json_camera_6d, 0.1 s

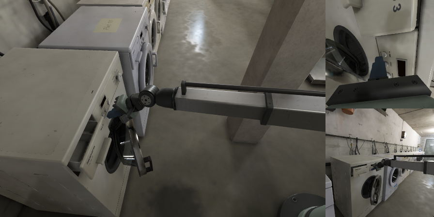R -223 26 756, -80 33 50, -59 -58 -56, 0. Camera 1318, -2 -66 -75
{"arm": {"position": [-0.223, 0.026, 0.756], "rotation": [-0.106, 0.743, -0.661, -0.587, -0.583, -0.562], "gripper": 0.000}}

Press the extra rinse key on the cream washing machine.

{"arm": {"position": [-0.224, 0.011, 0.769], "rotation": [-0.106, 0.742, -0.661, -0.586, -0.584, -0.562], "gripper": 0.001}}
